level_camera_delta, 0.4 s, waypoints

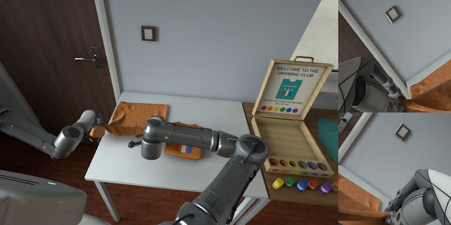R -42 693 603, 4 86 51, 8 -51 86, 0, tips 17 43 135, 25 54 136, 6 54 137, -11 51 131. L -316 692 629, 6 86 51, -8 51 -86, 0, tips 17 -41 135, 26 -53 135, 9 -53 136, -11 -52 132. Base. Camera 863, 3 70 72, 100 -4 0

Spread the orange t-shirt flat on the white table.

R498517475495500500500t504533484i494480491m500488493r500501500 L498517475495500501501t504465484i495519491m497511494r500500500 B500500500
